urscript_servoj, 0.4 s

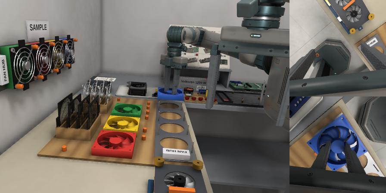R joints 102 56 -93 126 -81 92 24, 483 -275 92, 1 0 -100, -71 70 -1, 39. L joints 120 66 -85 134 -58 104 -47, 370 319 226, 0 0 -100, 87 -50 0, 128. Torso joints 548. Base. Camera 555 777 385, 4 -95 -30, -100 -7 6
servoj([1.7779, 0.9804, -1.6225, 2.1932, -1.4164, 1.6025, 0.4227]) # right
rq_move(177) # right
servoj([2.0922, 1.1552, -1.4748, 2.3432, -1.0083, 1.8170, -0.8191]) # left
rq_move(0) # left
set_torso([0.548])
set_base([0.000, 0.000, 0.0000])

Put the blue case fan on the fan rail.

servoj([1.7690, 0.9831, -1.6266, 2.1999, -1.4252, 1.5959, 0.4262]) # right
rq_move(197) # right
servoj([2.0923, 1.1555, -1.4748, 2.3442, -1.0085, 1.8168, -0.8185]) # left
set_base([0.000, 0.000, -0.0001])
